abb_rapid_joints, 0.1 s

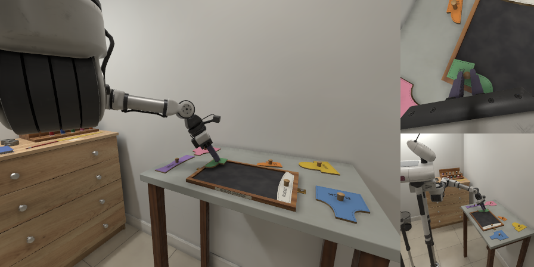R joints -77 91 100 114 84 49 17, 738 69 41, 35 -40 -85, -76 -65 0, 16. Torso joints 662. Base. Camera 168 -293 282, 77 60 -21, 61 -79 -1
MoveAbsJ [-76.9,91.3,100.4,113.6,84.2,48.7,16.5], vmax, fine, tool0;
g_MoveTo 15.7;
Set_torso [662.0];
Set_base [0.0,0.0,0.0];

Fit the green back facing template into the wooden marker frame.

MoveAbsJ [-76.9,91.0,100.8,113.6,84.7,48.3,16.4], vmax, fine, tool0;
g_MoveTo 0.0;
Set_base [-0.1,0.0,0.0];
